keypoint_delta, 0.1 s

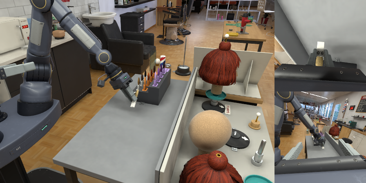R -327 201 524, 62 7 78, 77 -24 -59, 110. L -30 466 796, 54 83 -16, -54 48 69, 21. Base. Camera 559, -1 48 88, 100 2 0

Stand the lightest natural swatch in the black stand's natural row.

R500500500500500500500500500 L492501524527482489500502514 B500500500
